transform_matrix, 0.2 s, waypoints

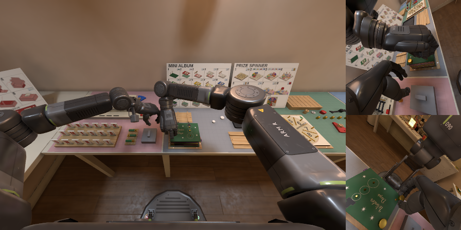R 404 5 106, 0 0 -100, -98 -18 0, 11, tips 14 32 124, 24 57 125, 6 59 125, -10 43 56, -22 42 51. L 463 105 116, -1 0 -100, -50 87 0, 28, tips 15 -25 125, 24 -68 125, 6 -68 126, -10 -40 66, -21 -39 59. Base. Head 0 47. Camera 86 1 602, 66 0 -75, 0 -100 0
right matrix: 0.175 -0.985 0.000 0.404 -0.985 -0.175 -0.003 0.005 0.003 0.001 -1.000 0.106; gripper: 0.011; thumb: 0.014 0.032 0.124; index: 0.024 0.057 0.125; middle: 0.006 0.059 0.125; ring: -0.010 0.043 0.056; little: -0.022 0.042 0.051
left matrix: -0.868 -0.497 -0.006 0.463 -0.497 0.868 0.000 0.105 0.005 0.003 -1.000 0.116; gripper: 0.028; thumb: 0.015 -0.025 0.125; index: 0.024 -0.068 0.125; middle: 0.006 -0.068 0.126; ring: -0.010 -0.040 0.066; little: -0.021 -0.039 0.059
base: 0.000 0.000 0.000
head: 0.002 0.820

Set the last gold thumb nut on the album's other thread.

right matrix: 0.176 -0.984 0.004 0.403 -0.984 -0.176 0.000 0.005 0.000 -0.004 -1.000 0.104; gripper: 0.000; thumb: 0.015 0.044 0.120; index: 0.023 0.051 0.123; middle: 0.006 0.054 0.123; little: -0.021 0.041 0.051
left matrix: -0.867 -0.498 -0.002 0.463 -0.498 0.867 -0.001 0.106 0.002 0.000 -1.000 0.115; ring: -0.010 -0.041 0.066
